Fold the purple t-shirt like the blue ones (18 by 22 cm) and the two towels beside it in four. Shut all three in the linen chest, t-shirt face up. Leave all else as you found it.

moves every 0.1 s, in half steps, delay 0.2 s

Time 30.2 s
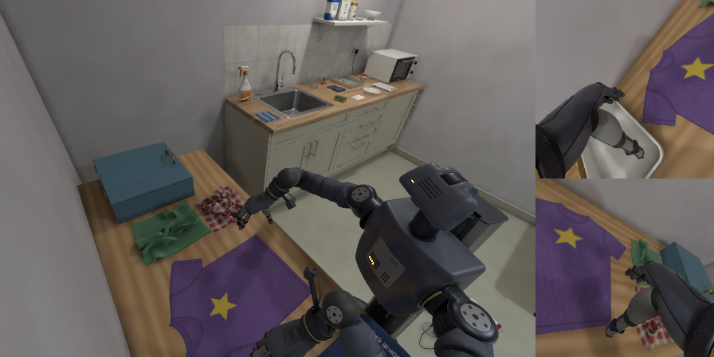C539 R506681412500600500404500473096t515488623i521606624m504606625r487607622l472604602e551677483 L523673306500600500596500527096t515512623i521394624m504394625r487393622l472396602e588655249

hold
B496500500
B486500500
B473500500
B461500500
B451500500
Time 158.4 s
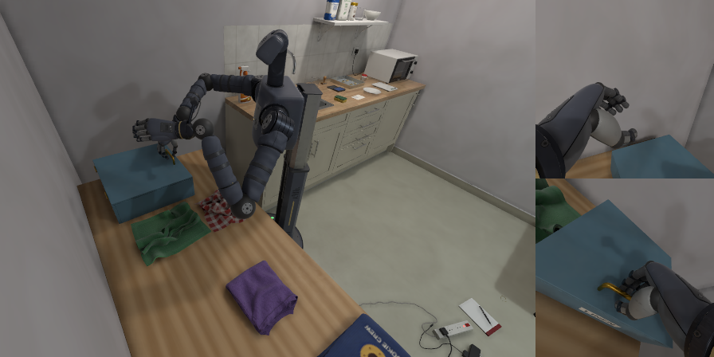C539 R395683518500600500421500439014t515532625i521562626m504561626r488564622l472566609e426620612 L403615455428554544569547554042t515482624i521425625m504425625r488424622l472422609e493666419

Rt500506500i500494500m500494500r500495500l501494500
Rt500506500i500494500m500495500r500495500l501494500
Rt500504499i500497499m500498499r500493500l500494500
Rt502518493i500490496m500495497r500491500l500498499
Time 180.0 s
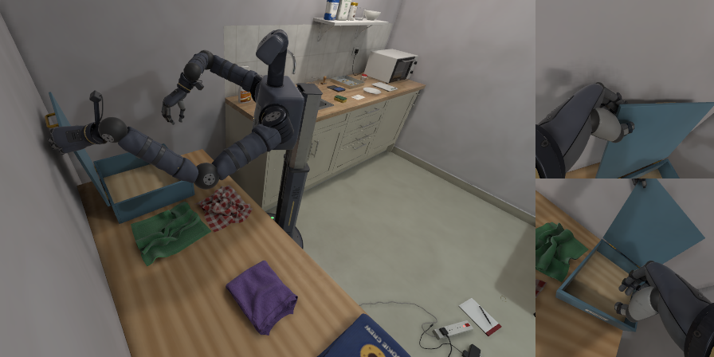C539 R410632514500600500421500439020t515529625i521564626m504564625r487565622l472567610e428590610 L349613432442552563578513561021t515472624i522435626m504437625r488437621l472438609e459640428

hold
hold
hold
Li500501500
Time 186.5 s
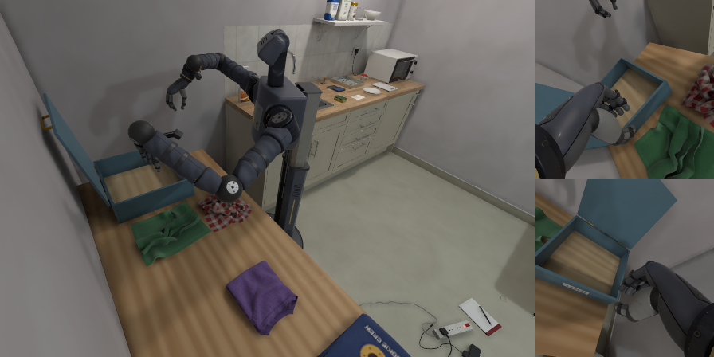C539 R403632546500600500415500448020t515529625i521564626m504564625r487565622l472567610e439598638 L413645443500600500536500407028t515475624i521432625m504432625r488432621l473429609e484638409

R502500499 B500500572
B500500575
B500500577
R502498499 L503500500 B500500578
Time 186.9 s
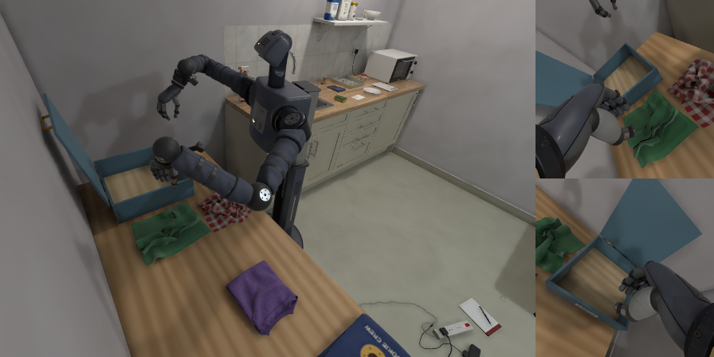C539 R402632520500600500427500432020t515529625i521564626m504564625r487565622l472567610e419598617 L433645420500600500554501416028t515475624i521432625m504432625r488432621l473429609e510638402

B500500578
B500500577
B500500574
B500500570
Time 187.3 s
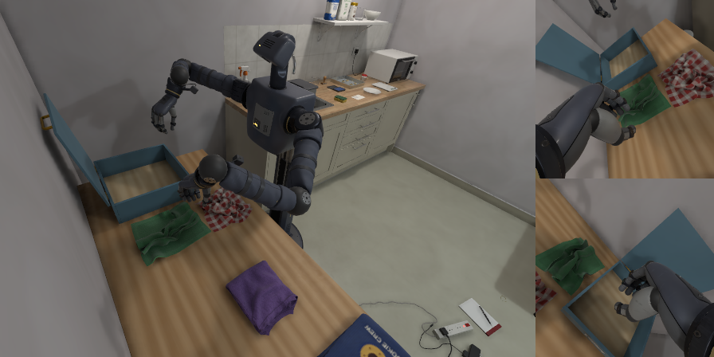C539 R410632486500600500448500415020t515529625i521564626m504564625r487565622l472567610e398598580 L467645398499600500575501434028t515475624i521432625m504432625r488432621l473429609e549638402

B500500564
R500500503 B500500558
L498498501 B500500550
B500500542
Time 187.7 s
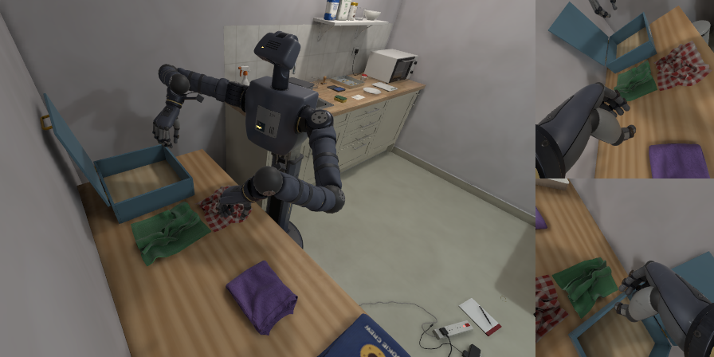C539 R423632462500600500467500406020t515529625i521564626m504564625r487565622l472567610e391598552 L497645388499600500587501451028t515475624i521432625m504432625r488432621l473429609e575638409

B500500534
R497500503 L497500503 B500500525
B500500515
L496500501
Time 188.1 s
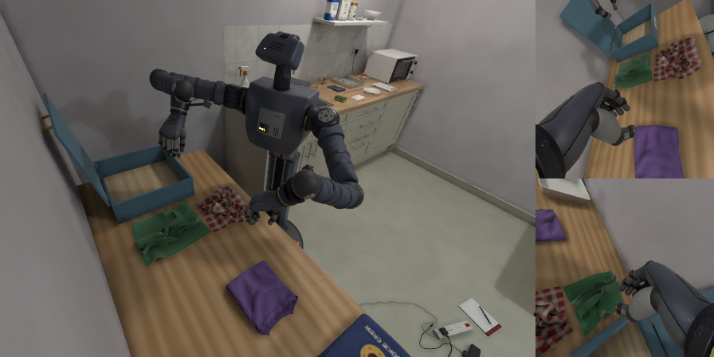C539 R431632450500600500478500402020t515529625i521564626m504564625r487565622l472567610e390598539 L513645385499600500592501461028t515475624i521432625m504432625r488432621l473429609e586638414

hold
hold
hold
R501500502
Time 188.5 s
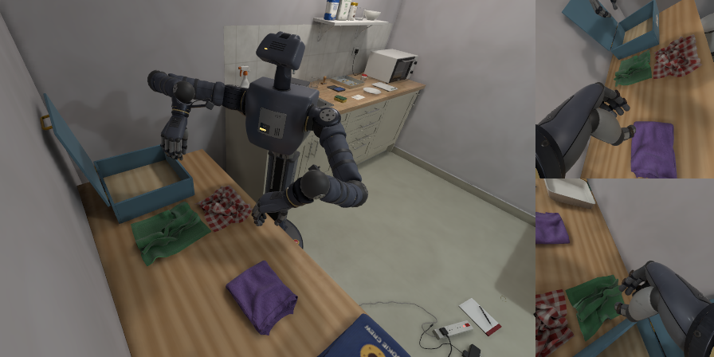C539 R433632448500600500481500402020t515529625i521564626m504564625r487565622l472567610e390598536 L516645385499600500593501464028t515475624i521432625m504432625r488432621l473429609e589638415

hold
hold
L498502501t500501500i500499500m500498500r500498500l500499500
L493510504497504497500t500508500i500492500m500492500r500492500l500492500
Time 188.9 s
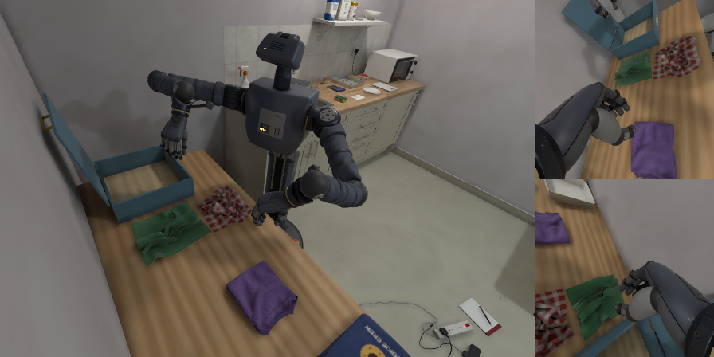C539 R433632448500600500481500402020t515529625i521564626m504564625r487565622l472567610e390598536 L516645385499600500593501464028t515475624i521432625m504432625r488432621l473429609e589638415

L485524505495508491500
L478538506491512487500
L472548508490514485500
L471552509488516484500
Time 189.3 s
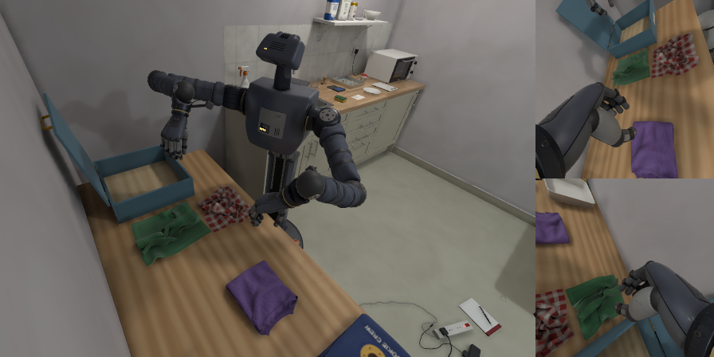C539 R433632448500600500481500402020t515529625i521564626m504564625r487565622l472567610e390598536 L514649386504600497591495460042t515481624i521425625m504425625r488425622l473422609e586639415

L471554509487516482500
L472554508487516482500
L476556505488516484500
L478556506488516484500
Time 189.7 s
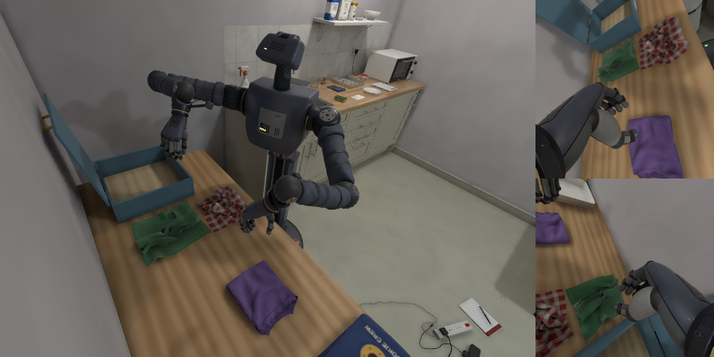C539 R433632448500600500481500402020t515529625i521564626m504564625r487565622l472567610e390598536 L508660387516598487584480450044t515483624i521424625m504424625r488424622l473421609e579641414

L478558506487518482500
L481558503487518482500
L484558503487516482500
L486558502487516482500
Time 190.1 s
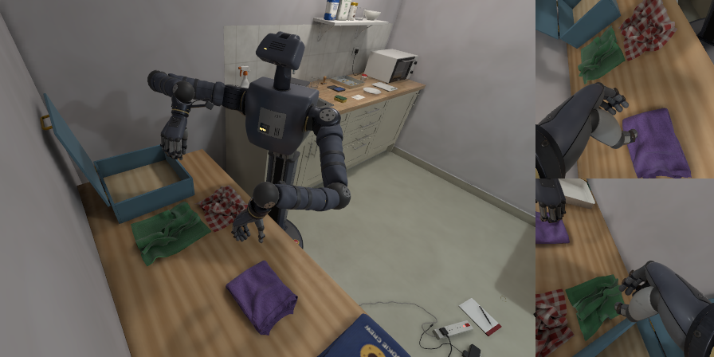C539 R433632448500600500481500402020t515529625i521564626m504564625r487565622l472567610e390598536 L504672388526594477575466443044t515483624i521424625m504424625r488424622l473421609e574642415

L487560500487516482500
L489560499488514486500
L493560498488512489500
L495560497489510491500
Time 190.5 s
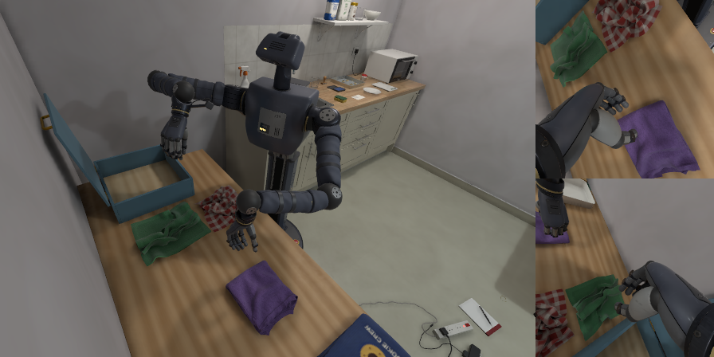C539 R433632448500600500481500402020t515529625i521564626m504564625r487565622l472567610e390598536 L501686387536586463560448439044t515483624i521424625m504424625r488424622l473421609e566645416

L496560495491508492500
L496560495491508492500
L499560496491508492500
L502552496493506495500
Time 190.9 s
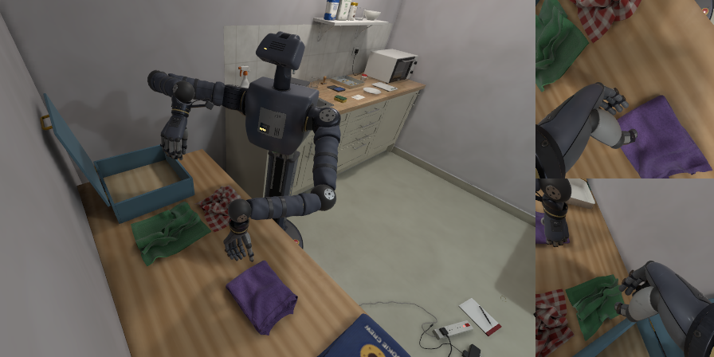C539 R433632448500600500481500402020t515529625i521564626m504564625r487565622l472567610e390598536 L500698386539580455552440439044t515483624i521424625m504424625r488424622l473421609e564648418

L505544493
L506534492
L506522495
L503510497
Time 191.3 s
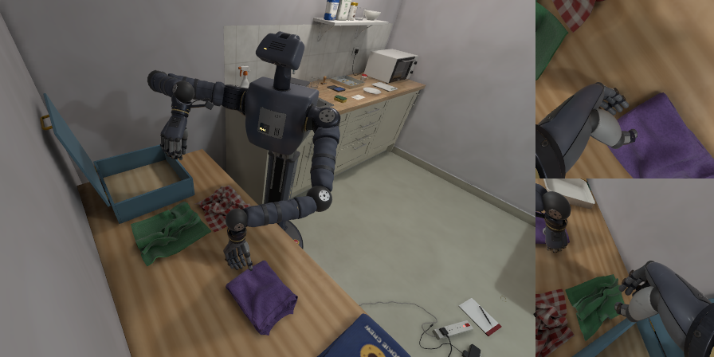C539 R433632448500600500481500402020t515529625i521564626m504564625r487565622l472567610e390598536 L500711384540576449547435440044t515483624i521424625m504424625r488424622l473421609e562652421

hold
hold
hold
L502502499t500495500i500503500m500503500r500504500l500504500
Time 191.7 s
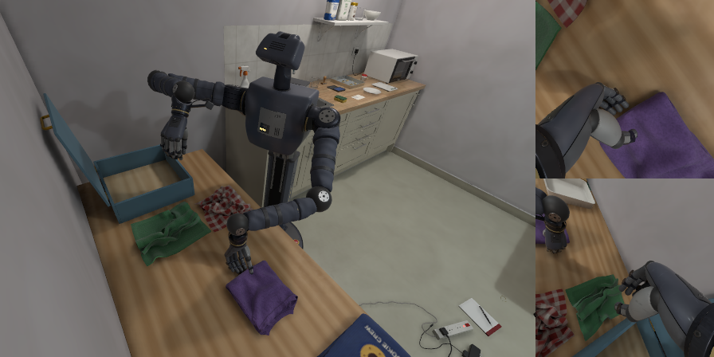C539 R433632448500600500481500402020t515529625i521564626m504564625r487565622l472567610e390598536 L501713384540577449547436440044t515483624i521424625m504424625r488424622l473421609e562653421

Li500504500m500504500r500505500l500505500
L503504497t500495500i500504500r500505500l500505500
L503504497t500496500i500504500m500504500r500505500l500505500
L503504497t500496500i500504500m500504500r500505500l500505500
L505504496i500504500m500504500r500505500l500505500
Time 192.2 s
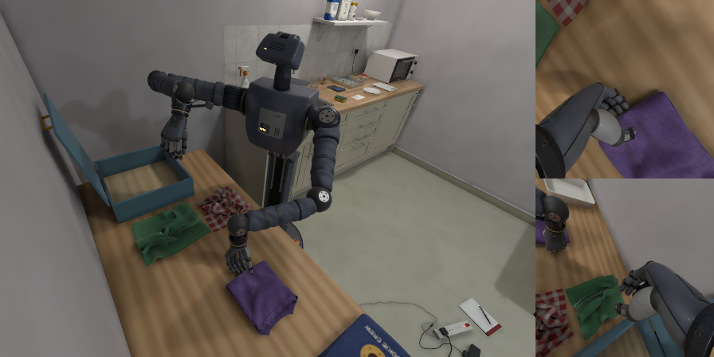C539 R433632448500600500481500402020t515529625i521564626m504564625r487565622l472567610e390598536 L501713383539577449547436440034t515477624i521428625m504429625r488429622l473427609e562653421

L503504495t500496500i500504500m500504501r500505500l500505500
L503504495t499496500i500504500m500503501r500505500l500505500
L505504496t499496500i500504500m500504501r500505500l500505500
L505504496t500496500i500504500m500505500r500505500l500505500
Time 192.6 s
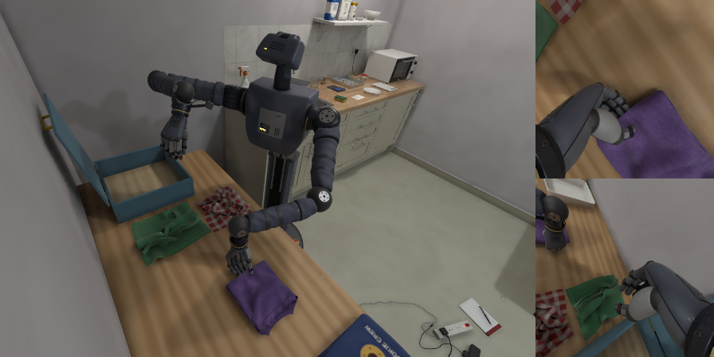C539 R433632448500600500481500402020t515529625i521564626m504564625r487565622l472567610e390598536 L502714382539577449547436440025t516474624i521433625m504434625r488435622l472432609e563653421

L503504495t500496500i500504500m500505500r500505500l500505500
L505504493t500496500i500504500m500505500r500505500l500505500
L506504495t500496500i500504500m500505500r500505500l500505500
L505504496t500496500i500504500m500505500r500505500l500505500
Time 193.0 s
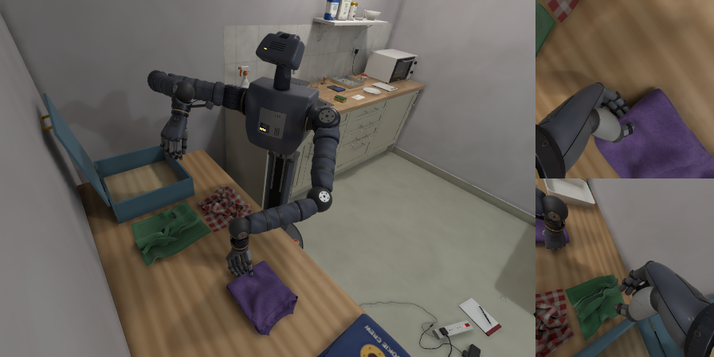C539 R433632448500600500481500402020t515529625i521564626m504564625r487565622l472567610e390598536 L503715381539577449547436440015t515469624i521437625m504440625r488441622l472439609e563653421

L503504495t500495500i500504500m500505500r500505500l500505500
L503504495t500495500i500504500m500505500r500505500l500505500
Lt500494500i500505500m500505500r500505500l500505500
L502500499t500493500i500505500m500506500r500505500l501505500
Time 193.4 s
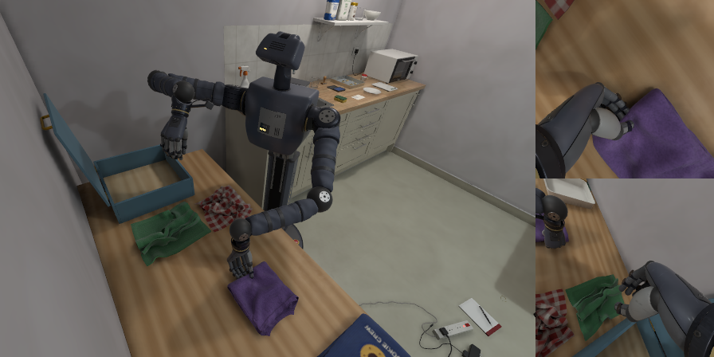C539 R433632448500600500481500402020t515529625i521564626m504564625r487565622l472567610e390598536 L504716380540577449547436440006t515465625i521442625m504446626r488448622l472446609e563653421

Lt500492499i500506500m500506499
Lt500494499i500507499m500506499
Lt499496498i500508498l500501500
Lt500487496m501505498
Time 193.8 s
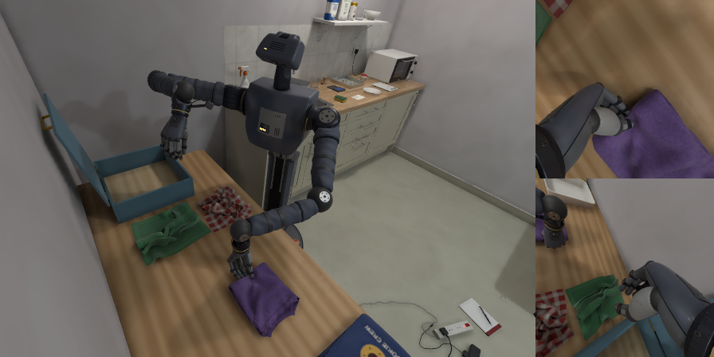C539 R433632448500600500481500402020t515529625i521564626m504564625r487565622l472567610e390598536 L504716380540577449547436440002t516464626i521445626m504449627r488452622l473450609e563653421

Lt502469488i498514494m501509495
Lt505454476i497522489m502513492
Lt506451471i497525487m502515491
L500496500501500502500
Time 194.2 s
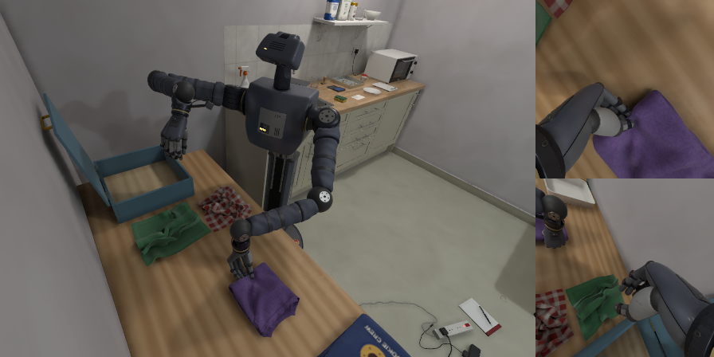C539 R433632448500600500481500402020t515529625i521564626m504564625r487565622l472567610e390598536 L504716380540577449547436440000t515463626i520447626m502450627r488453622l472451609e563653421

L502488499504500505500
L503480497508500506500t505453472
L505470496512500508500
L505464493513500509500m503515491
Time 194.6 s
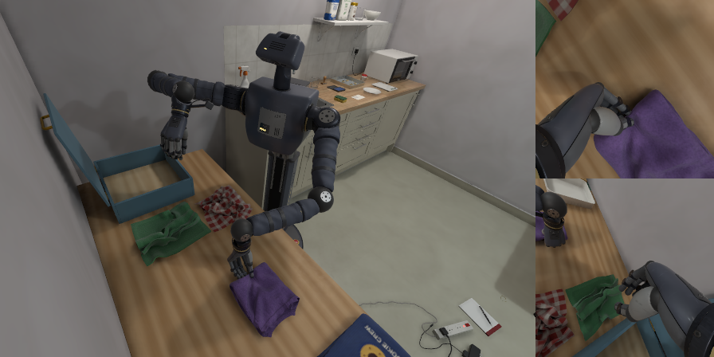C539 R433632448500600500481500402020t515529625i521564626m504564625r487565622l472567610e390598536 L504714380538578451548438438000t517461625i522447626m502450626r488453622l472451609e564653421

L505462493512500511500i496527486
L506462495513500509500
L505462496515500511500
L503466495515500511500
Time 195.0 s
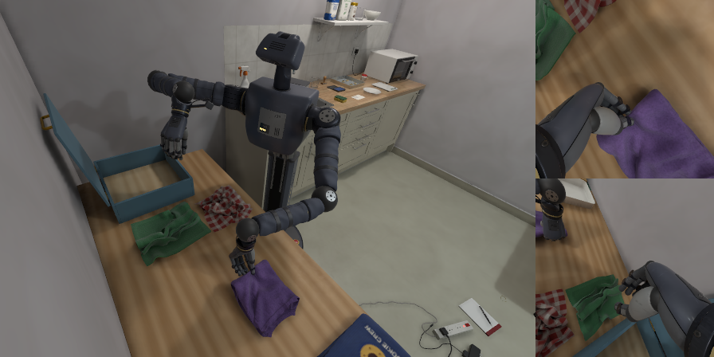C539 R433632448500600500481500402020t515529625i521564626m504564625r487565622l472567610e390598536 L505705379531586460553449432000t517460625i522446627m503450627r488453622l472451609e567650419

L505470493512500508500
L503474495509500508500
L503480497507500505500
L502488499504500502500
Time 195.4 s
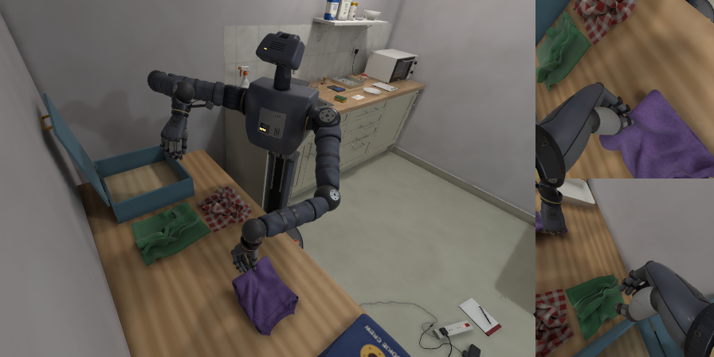C539 R433632448500600500481500402020t515529625i521564626m504564625r487565622l472567610e390598536 L505699378525591468556459428000t517460625i522446627m503450627r488453622l472451609e568648418

hold
hold
hold
hold
L501498502501500502500
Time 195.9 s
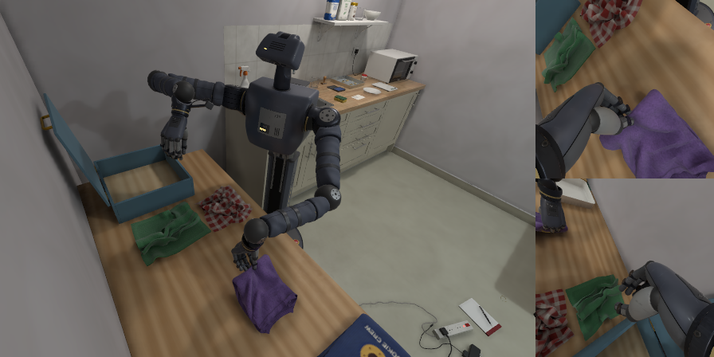C539 R433632448500600500481500402020t515529625i521564626m504564625r487565622l472567610e390598536 L505697378523593470557462427000t517460625i522446627m503450627r488453622l472451609e568647417

L503492497504498505500
L508486491508498506500
L511476485512500511500
L514468483516500512500
L516464481517498514500
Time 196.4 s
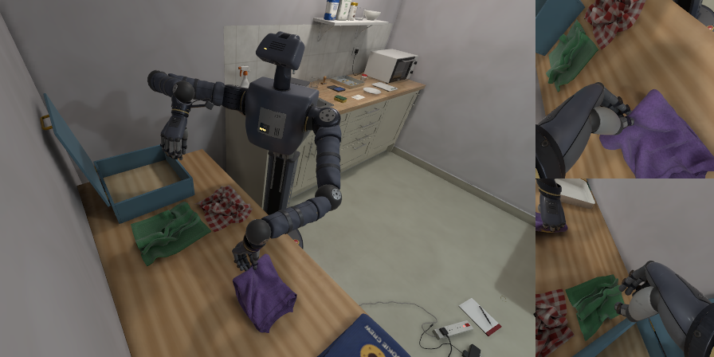C539 R433632448500600500481500402020t515529625i521564626m504564625r487565622l472567610e390598536 L506696377521594473558466426000t517460625i522446627m503450627r488453622l472451609e569646417

L516462481517498514500
L514462483516498512500
L512462484516498512500
L512462484517498514500
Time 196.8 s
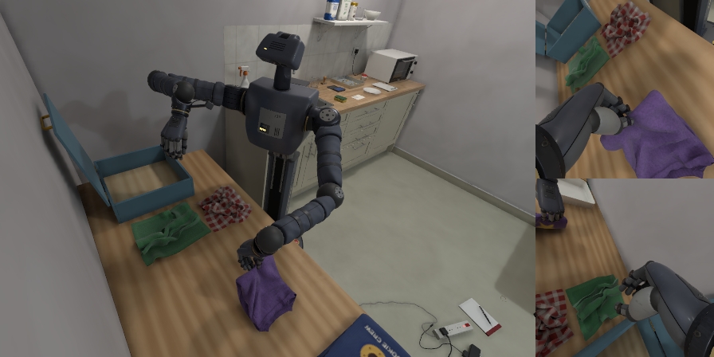C539 R433632448500600500481500402020t515529625i521564626m504564625r487565622l472567610e390598536 L509689374511598486562482423000t517460625i522446627m503450627r488453622l472451609e569643415

L512460484517498514500
L512460487517498514500
L512460487517498514500
L511458485516496512500
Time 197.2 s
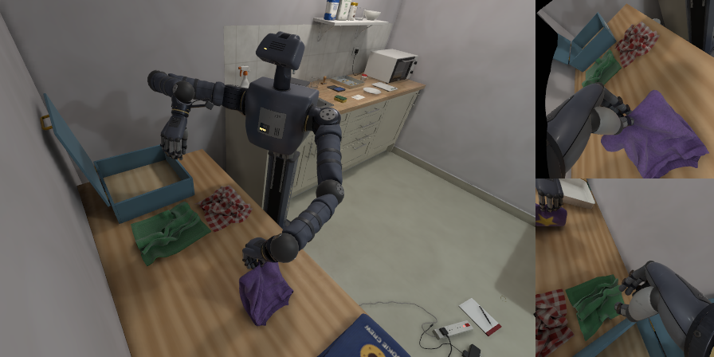C539 R433632448500600500481500402020t515529625i521564626m504564625r487565622l472567610e390598536 L512679370499600501564501423000t517460625i523446627m503450627r488453622l472451609e567636413

L508456485513492512500
L508454485513492512500
L510454484515492514500
L507454483513490512500
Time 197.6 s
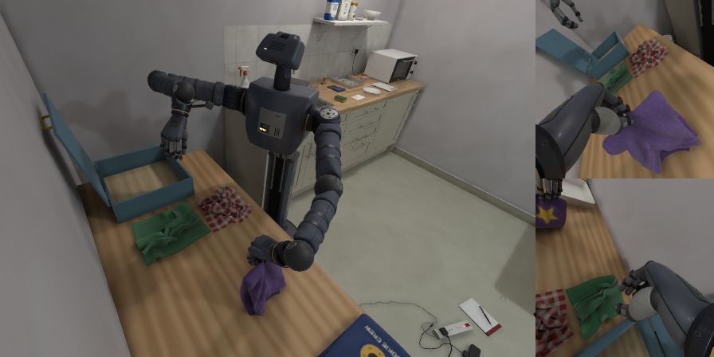C539 R433632448500600500481500402020t515529625i521564626m504564625r487565622l472567610e390598536 L513669367488599512566517427000t517460625i523446627m503450627r488453622l472451609e563629411

L505454488513490512500
L505454493513490512500e476446497
L502456496510490512500e482452500
L498464494508488509500e519502497
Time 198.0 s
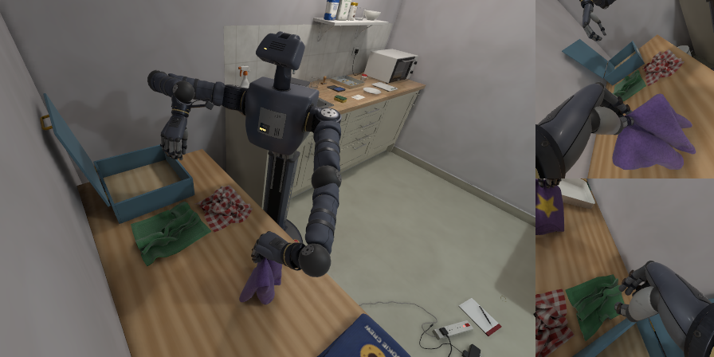C539 R433632448500600500481500402020t515529625i521564626m504564625r487565622l472567610e390598536 L514660365478595520569530434000t517460625i523446627m503450627r488453622l472451609e559620410

L499470496504488505500e556546497
L502474499501486502500e564552498
L500470503503484503500
L497462505502480506500
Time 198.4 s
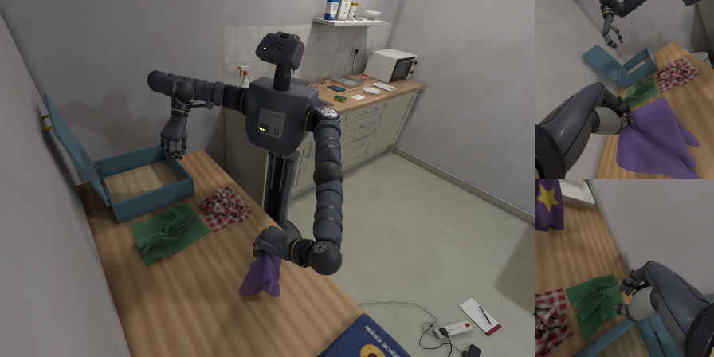C539 R433632448500600500481500402020t515529625i521564626m504564625r487565622l472567610e390598536 L514652364470592524572538442000t517459625i523446627m503450627r488453622l472451609e563619409

L491458508501478504500
L491458508503478503500
L492460509504478505500
L491462511502478506500
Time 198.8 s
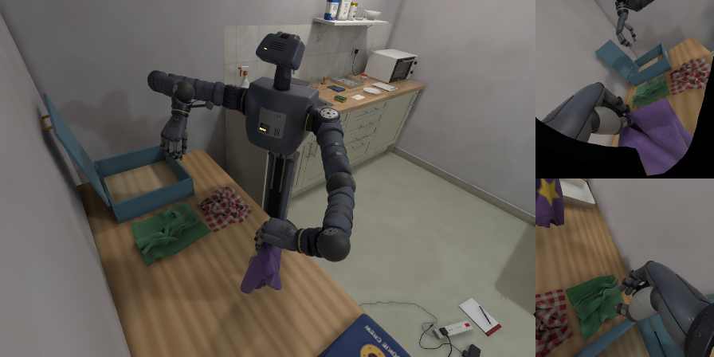C539 R433632448500600500481500402020t515529625i521564626m504564625r487565622l472567610e390598536 L513644364465592520579540453000t517459625i523446627m503450627r488453622l472451609e574628410

L488462513501478504500
L485462516501478504500i496528486
L484466519502480506500
L488470516502484506500
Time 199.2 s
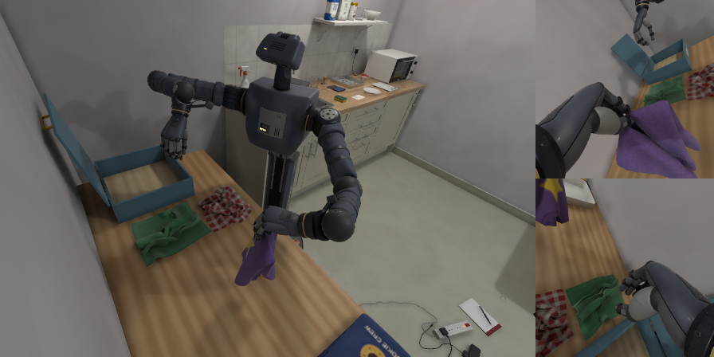C539 R433632448500600500481500402020t515529625i521564626m504564625r487565622l472567610e390598536 L510635366459590515584543468000t517459625i523446627m503450627r488453622l472451609e582632412

L489478512503488503500
L492484509501490502500
hold
L498496501
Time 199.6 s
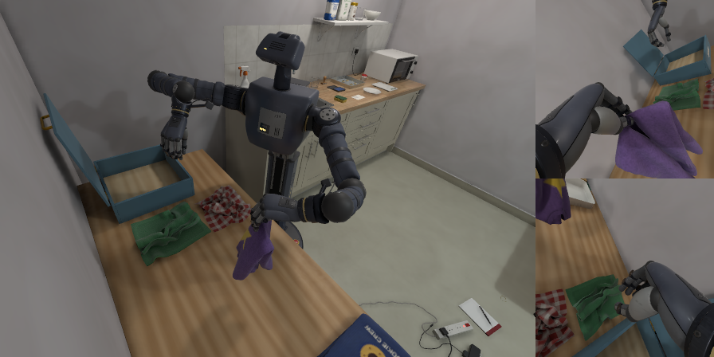C539 R433632448500600500481500402020t515529625i521564626m504564625r487565622l472567610e390598536 L507628370455589511586546479000t517459625i522445627m503450627r488453622l472451609e586635413

hold
hold
hold
hold
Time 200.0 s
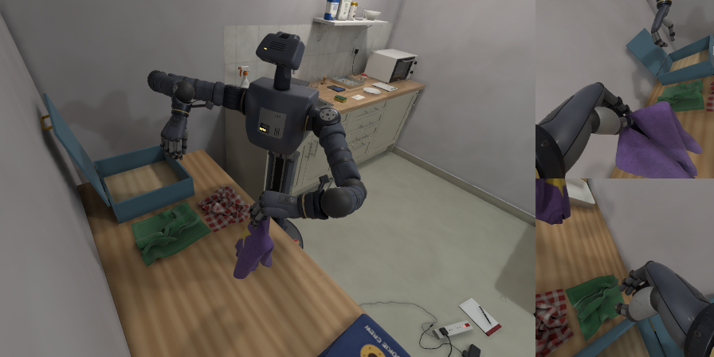C539 R433632448500600500481500402020t515529625i521564626m504564625r487565622l472567610e390598536 L506627370454588510586547481000t517459625i522445627m503450627r488453622l472451609e587636414

hold
hold
hold
hold
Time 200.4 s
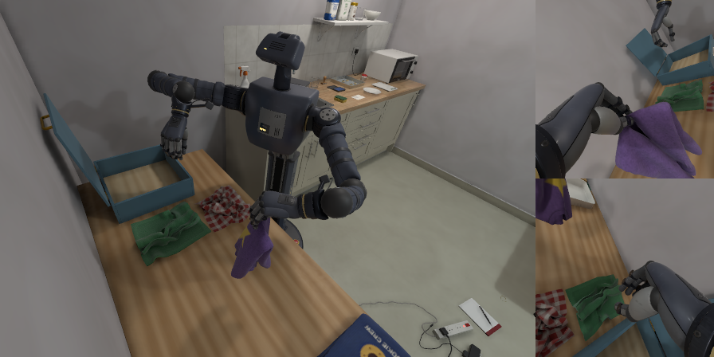C539 R433632448500600500481500402020t515529625i521564626m504564625r487565622l472567610e390598536 L506627370454588510586547481000t517459625i522445627m503450627r488453622l472451609e587636414

hold
hold
hold
hold
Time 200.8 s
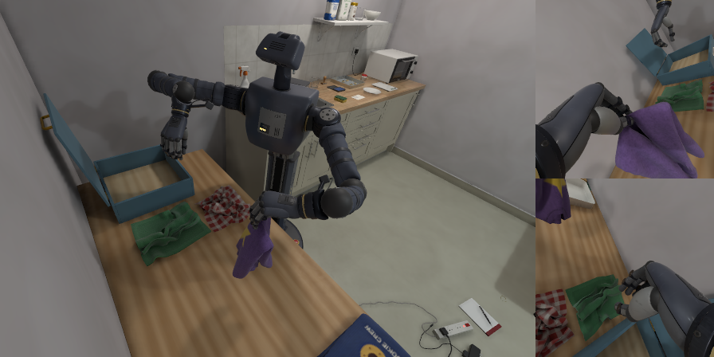C539 R433632448500600500481500402020t515529625i521564626m504564625r487565622l472567610e390598536 L506627370454588510586547481000t517459625i522445627m503450627r488453622l472451609e587636414

hold
hold
hold
hold
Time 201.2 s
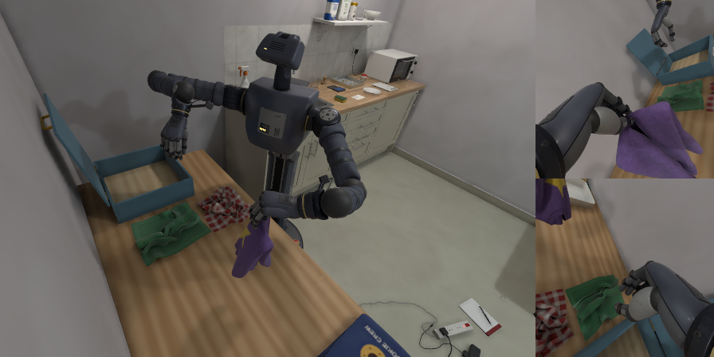C539 R433632448500600500481500402020t515529625i521564626m504564625r487565622l472567610e390598536 L506627370454588510586547481000t517459625i522445627m503450627r488453622l472451609e587636414

B500500501
B500500511
B500500528
L504500499 B500500545
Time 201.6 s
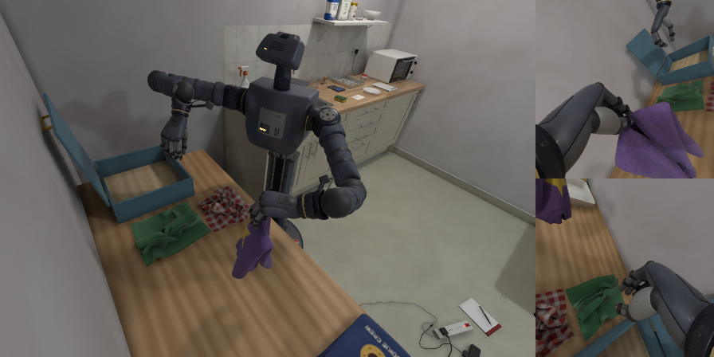C539 R433632448500600500481500402020t515529625i521564626m504564625r487565622l472567610e390598535 L507627370454588510586547481000t517459625i522445627m503450627r488453622l472451609e588636414

R507498496 L509500498501498502500 B500500556
B500500559
B500500554
B500500541
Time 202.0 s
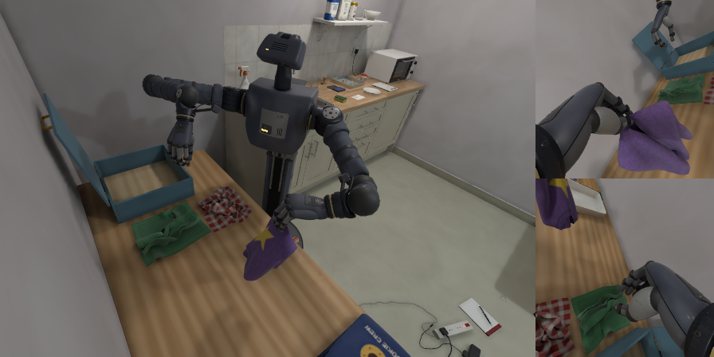C539 R444632437500600500493500400020t515529625i521564626m504564625r487565622l472567610e390598519 L526627369453588504588547492000t517459625i522445627m503450627r488453622l472451609e601636422

B500500523
R494502502 L494500502
R494502502 L493500501
hold
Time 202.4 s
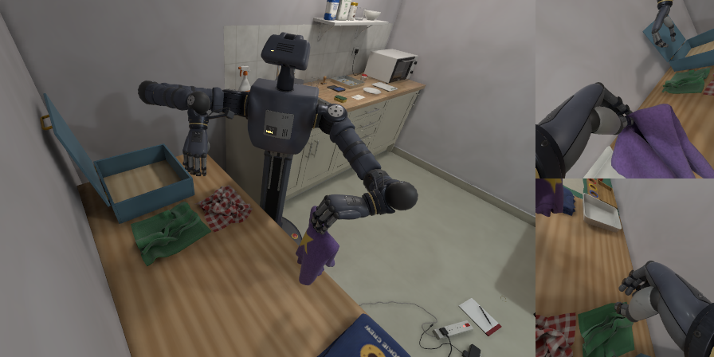C539 R458632426500600500506500400020t515529625i521564626m504564625r487565622l472567610e393598501 L548627370453588498588547504000t517459625i522445627m503450627r488453622l472451609e615636432

hold
hold
hold
hold
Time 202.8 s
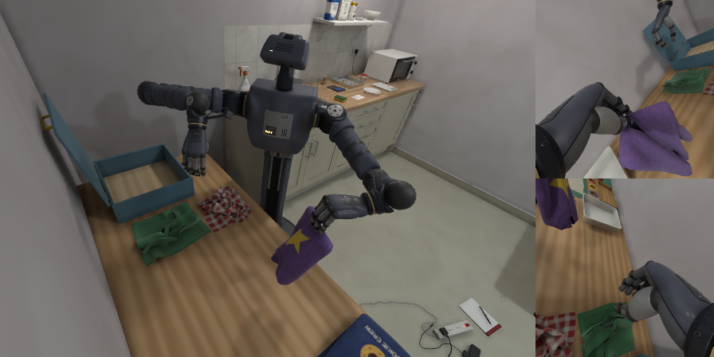C539 R457632427500600500506500400020t515529625i521564626m504564625r487565622l472567610e393598501 L547627370453588498588547504000t517459625i522445627m503450627r488453622l472451609e614636432

hold
hold
hold
hold
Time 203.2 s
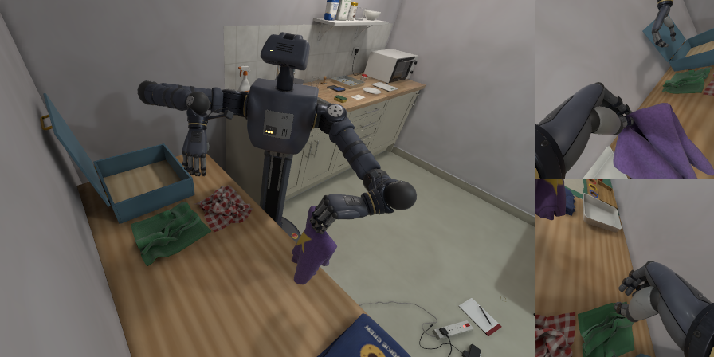C539 R457632427500600500506500400020t515529625i521564626m504564625r487565622l472567610e393598501 L547627370453588498588547504000t517459625i522445627m503450627r488453622l472451609e614636432

hold
hold
hold
hold
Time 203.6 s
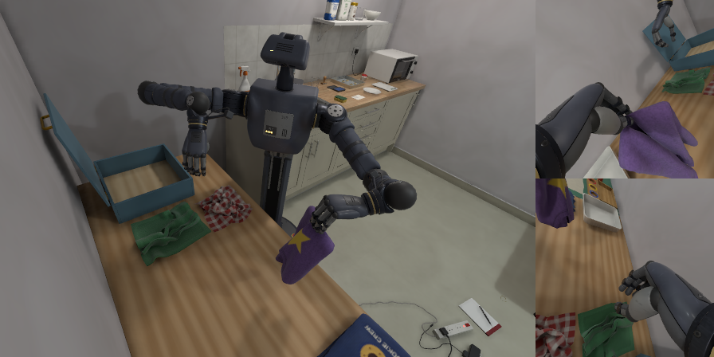C539 R457632427500600500506500400020t515529625i521564626m504564625r487565622l472567610e393598501 L547627370453588498588547504000t517459625i522445627m503450627r488453622l472451609e614636432

hold
hold
hold
hold
